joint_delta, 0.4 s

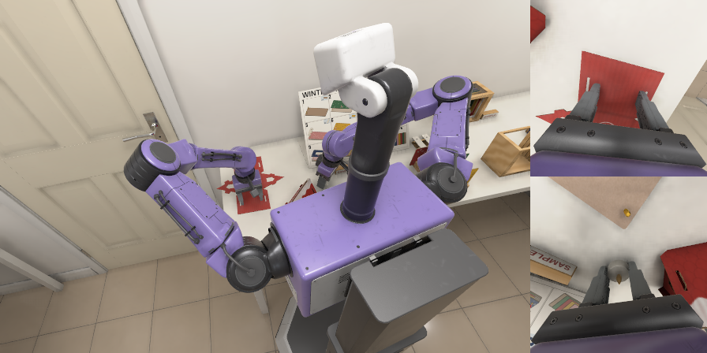R joints 116 48 57 134 -74 -74 71, 381 -122 19, 15 9 -98, -55 83 0, 34. L joints 135 27 33 119 -47 -56 66, 428 154 14, 1 0 -100, 15 99 0, 62. Torso joints 667. Base. Camera -210 245 829, 65 -16 -74, -35 -93 -11

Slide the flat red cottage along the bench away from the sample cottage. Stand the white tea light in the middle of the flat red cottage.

R490503511499501490503497 L560536446565486518587500 B500500500
